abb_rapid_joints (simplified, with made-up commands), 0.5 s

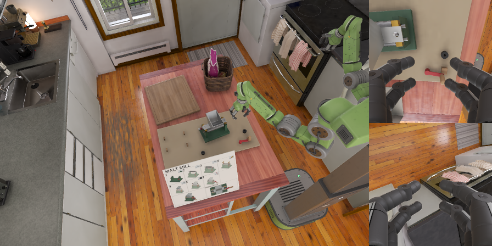R joints 5 32 52 55 119 149 128, 677 -247 372, 43 -4 -90, 87 -24 43, 27, tips 18 -21 146, 18 21 147, -18 21 146, -18 -22 147. L joints 34 -14 97 34 65 -154 123, 435 432 218, 1 1 -100, 1 -100 -1, 50, tips 18 35 147, 18 -31 147, -18 -31 147, -18 31 147. Torso joints 831. Base. Camera -295 870 1439, 54 -6 -84, -26 -96 -10
T_ROB_R: MoveAbsJ [4.8,31.7,52.2,55.1,119.1,149.0,128.4], v10, fine, tool0;
T_ROB_R: g_MoveTo 26.6;
T_ROB_R: Set_thumb [18.1,-21.4,146.5];
T_ROB_R: Set_index [18.4,21.2,146.5];
T_ROB_R: Set_middle [-18.4,21.0,146.3];
T_ROB_R: Set_ring [-18.4,-21.8,146.9];
T_ROB_L: MoveAbsJ [33.5,-14.3,96.7,33.6,65.3,-154.3,122.5], v10, fine, tool0;
T_ROB_L: g_MoveTo 50.3;
T_ROB_L: Set_thumb [18.4,35.3,146.7];
T_ROB_L: Set_index [18.4,-31.0,146.6];
T_ROB_L: Set_middle [-18.4,-30.9,146.5];
T_ROB_L: Set_ring [-18.4,30.9,146.6];
Set_torso [831.1];
Set_base [0.0,0.0,0.0];

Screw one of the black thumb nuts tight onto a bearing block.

T_ROB_R: MoveAbsJ [4.7,31.8,52.0,55.2,119.2,148.8,128.6], v10, fine, tool0;
T_ROB_L: MoveAbsJ [28.2,-26.6,85.4,52.0,56.3,-143.1,117.0], v200, fine, tool0;
T_ROB_L: g_MoveTo 29.5;
T_ROB_L: Set_thumb [18.4,25.7,145.7];
T_ROB_L: Set_index [18.4,-22.7,145.3];
T_ROB_L: Set_middle [-18.4,-22.9,145.2];
T_ROB_L: Set_ring [-18.4,23.0,145.3];
Set_base [0.2,0.1,0.0];
